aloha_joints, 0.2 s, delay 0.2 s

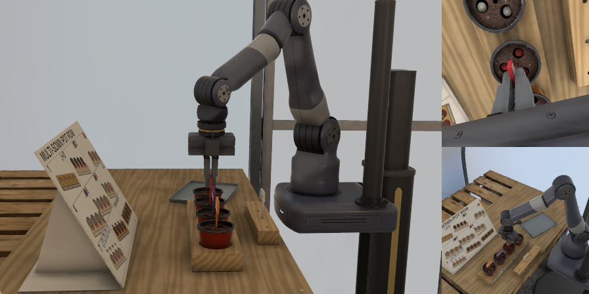R joints -39 29 89 -3 63 132, 396 262 128, 0 -6 -100, -100 2 0, 4. Torso joints 514. Base. Camera 501 1541 447, -10 -98 -18, -100 10 2
[-0.684, 0.513, 1.560, -0.049, 1.101, 2.296, 0.03, 0.514, 0.000, 0.000, 0.000]

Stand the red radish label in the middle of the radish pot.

[-0.684, 0.521, 1.568, -0.050, 1.085, 2.292, 0.00, 0.514, 0.000, 0.000, 0.000]
